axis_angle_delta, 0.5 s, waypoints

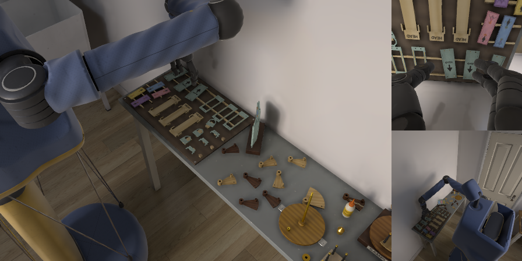R 713 73 929, 1 -1 -100, -10 99 -1, 84, tips 0 -60 177, 15 46 176, -15 46 176. Base. Camera 58 -1063 2033, 34 56 -75, 82 -57 -5

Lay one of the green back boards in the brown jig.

position: 1.0 1.6 -1.2; rotation: 0.56 -0.83 -0.02 0.2; gripper: 5.2; thumb: 0.0 2.1 -1.3; index: 0.0 -1.2 -1.6; middle: 0.0 -1.2 -1.6
base: 0.0 0.0 0.0
